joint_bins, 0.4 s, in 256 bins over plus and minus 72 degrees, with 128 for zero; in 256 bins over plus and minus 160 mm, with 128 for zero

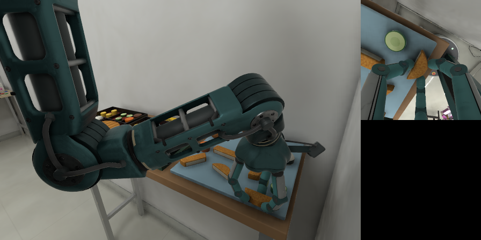R joints 49 -10 119 28 -80 136, 304 -180 28, 0 0 -100, -100 4 0, 31, tips 0 -24 153, 20 12 153, -21 12 153. Torso joints 778. Base. Camera -25 -260 345, 71 60 -38, 61 -78 -9

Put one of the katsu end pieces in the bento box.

128 128 128 128 128 128 24 128 130 127 125 126 126 131 126 127 128 128 128 128
